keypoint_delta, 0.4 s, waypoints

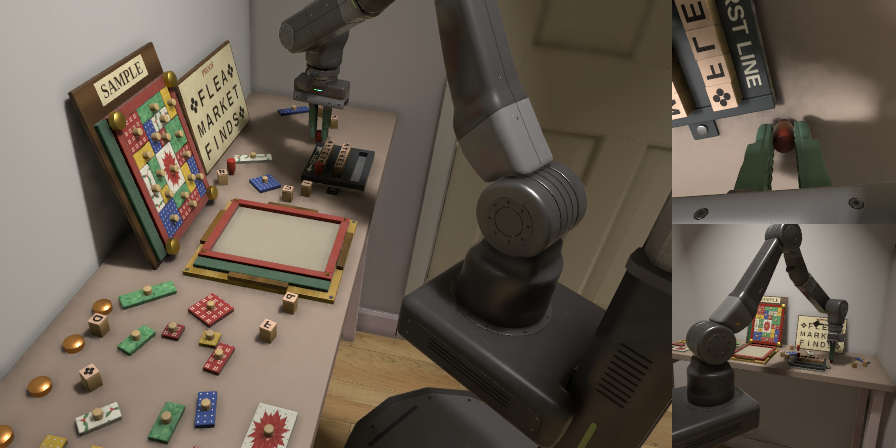R 3 543 1097, 0 100 0, -95 0 31, 16. Camera 575, 4 58 81, 100 -7 0

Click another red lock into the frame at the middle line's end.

R505447482484501505514501495
